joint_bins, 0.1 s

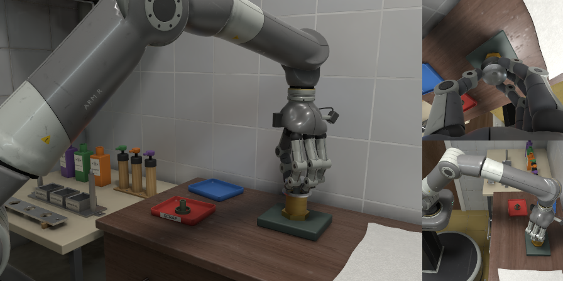R joints 24 36 13 69 -35 92 86, 677 -185 115, -1 0 -100, -57 -82 1, 49, tips 0 -33 176, 30 20 177, 0 39 179, -30 19 176. Torso joints 609. Base. Camera -94 -497 369, 80 57 -20, 58 -81 1

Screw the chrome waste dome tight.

128 128 128 128 128 128 128 87 128 127 128 128 129 128 128 129 128 128 129 128 128 128 128 128
